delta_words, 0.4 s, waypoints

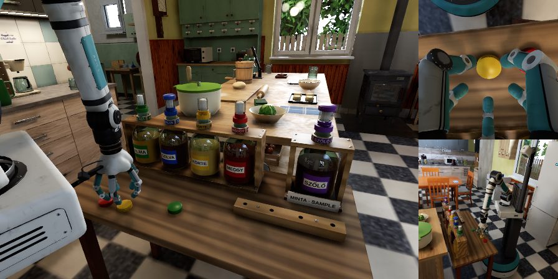R -294 431 590, 0 100 0, -11 0 99, 64, tips 0 -40 146, 39 -13 147, 24 33 146, -24 32 146, -39 -13 146. Base. Camera 491, -1 40 92, 100 3 0

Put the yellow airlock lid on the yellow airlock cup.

R left 1 down 41 away 1 tipaway 0 close 13t500507500i492502500m496493500r503495500l507502500 B500500500
